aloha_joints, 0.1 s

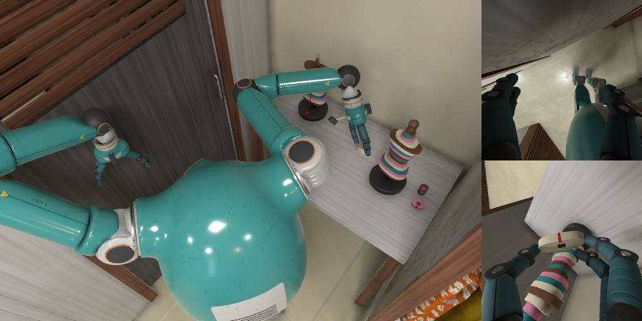R joints 95 3 104 127 -111 -78 -98, 146 -496 188, -50 -13 -86, 85 -23 -46, 59, tips 0 -42 145, 12 41 147, -12 27 146. L joints -6 140 33 137 -53 66 -29, 267 245 277, 6 8 -100, 6 -100 -8, 126, tips 0 75 145, 12 -74 147, -12 -74 147. Torso joints 485. Base. Camera -395 -12 1113, 56 -8 -82, -30 -95 -10
[-0.110, 2.439, 0.571, 2.389, -0.917, 1.144, -0.502, 1.00, 0.000, 0.075, 0.145, 0.012, -0.074, 0.147, -0.012, -0.074, 0.147, 1.653, 0.046, 1.808, 2.218, -1.939, -1.362, -1.714, 0.47, 0.000, -0.042, 0.145, 0.012, 0.041, 0.147, -0.012, 0.027, 0.146, 0.485, 0.000, 0.000, 0.000]

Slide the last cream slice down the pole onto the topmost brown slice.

[-0.101, 2.434, 0.570, 2.391, -0.918, 1.148, -0.500, 1.00, 0.000, 0.075, 0.145, 0.012, -0.074, 0.147, -0.012, -0.074, 0.147, 1.782, 0.043, 1.783, 2.231, -1.865, -1.329, -1.876, 0.36, 0.000, -0.035, 0.144, 0.012, 0.028, 0.145, -0.012, 0.029, 0.146, 0.484, 0.000, 0.000, 0.000]
